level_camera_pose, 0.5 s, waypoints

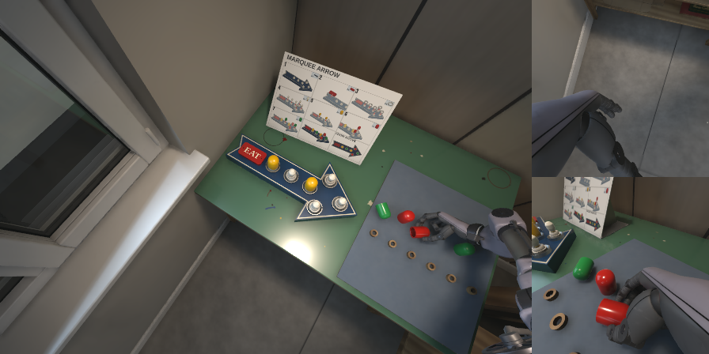R 550 898 145, -55 80 -24, -2 27 96, 35, tips 15 21 124, 23 70 125, 5 71 125, -11 40 64, -27 38 58. L -159 1074 -440, 30 61 -73, 20 -79 -58, 96, tips 15 12 123, 26 -105 124, 5 -106 125, -16 -106 122, -40 -102 103. Base. Camera 1733, 0 93 36, 100 0 0
R638724286445580476498527596035t500500500i500500500m500500500r500500500l500500500 L460768140530561427520421442096t500500500i500500500m500500500r500500500l500500500 B500500500

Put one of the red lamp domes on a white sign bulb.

R637717287447581475497527596019t504535489i498481495m500483494r500500494l500500497 L460768140530561426519421442096
